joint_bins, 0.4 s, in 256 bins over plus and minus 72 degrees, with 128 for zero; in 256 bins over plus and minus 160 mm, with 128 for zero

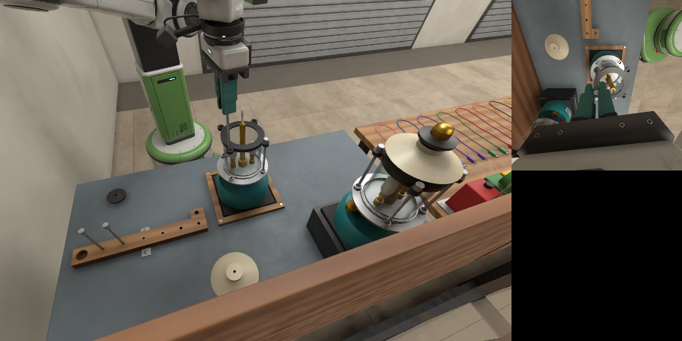R joints 66 109 -80 105 -69 94 136, 732 -66 367, 0 -1 -100, -100 8 0, 12. Torso joints 447. Base. Camera 1107 -257 637, -54 39 -75, 55 83 4

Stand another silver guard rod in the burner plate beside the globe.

127 121 119 134 119 120 131 24 128 128 128 128
